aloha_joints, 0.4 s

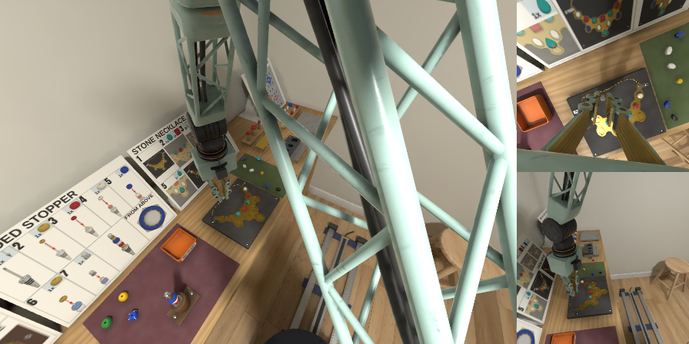R joints -61 38 116 1 24 0, 360 609 76, 1 3 -100, 87 -49 0, 15. Torso joints 143. Camera 47 251 730, 56 34 -75, 52 -85 0
[-1.072, 0.662, 2.022, 0.011, 0.427, 0.007, 0.08, 0.143]

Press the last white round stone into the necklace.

[-1.126, 0.636, 2.155, 0.035, 0.341, 0.037, 0.00, 0.143]
